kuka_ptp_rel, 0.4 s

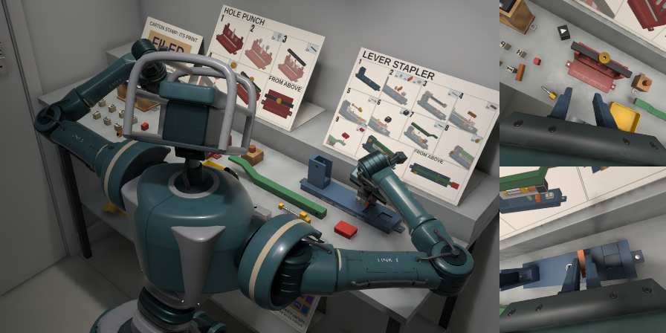R joints 83 48 -78 113 -114 73 68, 525 -147 64, 52 21 -83, 2 -97 -23, 11. L joints 91 95 -59 116 -90 99 34, 367 467 182, 40 10 -91, 24 -97 0, 40. Torso joints 258. Base. Camera -554 -658 966, 61 54 -58, 66 -75 1

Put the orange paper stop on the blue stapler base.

R: PTP_REL {A1 -0.22, A2 0.09, A3 -0.10, A4 0.06, A5 -0.23, A6 -0.21, A7 0.03}
R: GRIP(0.0)
L: GRIP(39.0)
